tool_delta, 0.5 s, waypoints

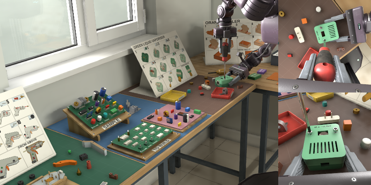R 441 720 1983, -81 45 -38, -42 0 91, 66. L 421 531 1951, 1 100 0, 100 -1 7, 31. Base. Camera 1478, -2 36 93, 100 6 0

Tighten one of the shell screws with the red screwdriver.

R500500500500500500490 L501501502501499617490 B500500500
